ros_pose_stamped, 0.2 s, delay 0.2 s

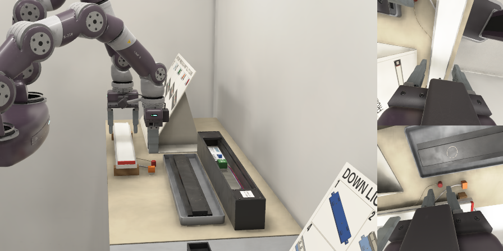R 446 122 911, 0 0 -100, 9 -100 0, 32. L 350 248 933, -1 0 -100, -100 -9 1, 66. Base. Camera 469 -1606 1430, 5 97 -25, 100 -4 1
right_pose: {position: {x: 0.4458, y: 0.1225, z: 0.9113}, orientation: {x: 0.999, y: 0.046, z: -0.001, w: 0.002}}
right_gripper: {position: 0.0318}
left_pose: {position: {x: 0.3502, y: 0.2476, z: 0.9327}, orientation: {x: 0.739, y: -0.673, z: 0.000, w: 0.004}}
left_gripper: {position: 0.0660}
base: {forward: 0.0000, left: 0.0000, turn_left: 0.000}

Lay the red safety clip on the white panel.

right_pose: {position: {x: 0.4450, y: 0.1233, z: 0.8821}, orientation: {x: 0.999, y: 0.046, z: -0.001, w: 0.001}}
left_pose: {position: {x: 0.3504, y: 0.2476, z: 0.9327}, orientation: {x: 0.740, y: -0.673, z: 0.000, w: 0.003}}
base: {forward: -0.0001, left: 0.0000, turn_left: 0.000}
